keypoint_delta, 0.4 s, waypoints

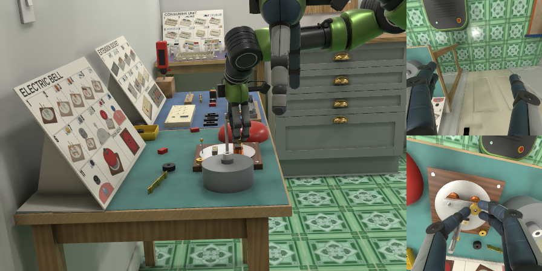R 65 363 1153, 0 100 0, 22 0 -98, 12, tips 0 -15 146, 12 14 147, -12 15 147. L 99 140 636, 0 100 0, -22 0 -98, 126, tips 0 75 145, 12 -74 147, -12 -74 147. Base. Camera 1255, -2 30 95, 100 6 0

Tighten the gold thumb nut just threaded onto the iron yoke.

R500500500505501487496501511t500525486i500478490m500476490 L500500500 B500500500
